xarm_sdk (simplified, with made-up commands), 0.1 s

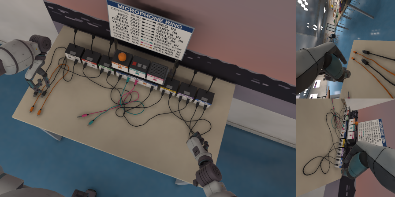R 561 -441 215, 62 -35 -70, 49 87 0, 11, tips 21 35 153, 23 80 155, 9 54 92. L 559 467 108, -35 -52 -78, 89 -45 -10, 16, tips 22 -32 153, 23 -83 154, 8 -54 93. Base. Camera 218 -181 1477, 34 5 -94, 34 -94 7
right.set_servo_cartesian([561.0, -441.1, 214.9, -180.0, 45.4, 150.5])
right.set_gripper_position(80)
right.move_thumb(21.4, 35.5, 152.9)
right.move_index(23.5, 80.2, 154.8)
right.move_middle(8.6, 53.9, 92.4)
left.set_servo_cartesian([558.6, 467.1, 108.3, -172.5, 38.5, 67.8])
left.set_gripper_position(114)
left.move_thumb(21.6, -32.5, 153.3)
left.move_index(23.2, -83.3, 154.4)
left.move_middle(8.3, -54.4, 92.7)
base.move(0.0, 0.0, 0.0)

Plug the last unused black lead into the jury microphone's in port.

right.set_servo_cartesian([560.9, -441.0, 214.4, -180.0, 45.3, 150.5])
right.set_gripper_position(78)
right.move_thumb(20.8, 35.8, 152.9)
right.move_index(23.4, 80.1, 154.8)
right.move_middle(8.5, 54.2, 92.2)
left.set_servo_cartesian([558.9, 468.7, 104.1, -171.9, 37.6, 57.7])
left.set_gripper_position(115)
left.move_thumb(21.7, -32.5, 153.3)
left.move_index(23.1, -83.5, 154.4)
left.move_middle(8.2, -54.4, 92.7)
